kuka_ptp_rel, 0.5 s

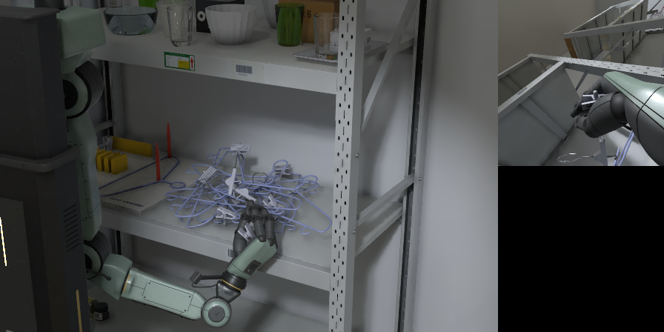R joints 71 -5 78 155 -80 -42, 322 -323 133, 66 34 67, 3 -90 43, 0, tips 20 51 146, 32 62 151, 7 60 149, -14 50 69. Torso joints 497. Base. Camera -1274 -1101 901, 84 41 -35, 44 -90 -1

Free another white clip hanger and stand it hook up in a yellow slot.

PTP_REL {A1 0.51, A2 1.50, A3 6.72, A4 -3.18, A5 0.08, A6 7.09}
SET_ring({ring_x 0.0, ring_y -0.2, ring_z 1.9})
